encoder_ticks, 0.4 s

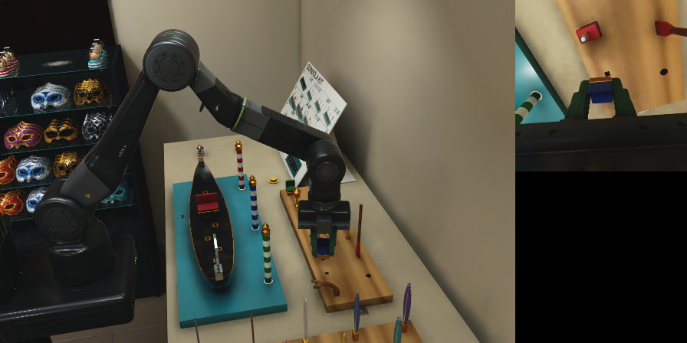R joints 9 47 71 0 62 -83, 621 -154 87, 0 0 -100, 96 -27 0, 27. Torso joints 477. Base. Camera 353 -1007 805, 13 86 -50, 98 -18 -5
2150,2586,2854,2051,2752,1100,27,477,0,0,2048

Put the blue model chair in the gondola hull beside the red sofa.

2119,2510,2947,2050,2733,1471,0,477,0,0,2048
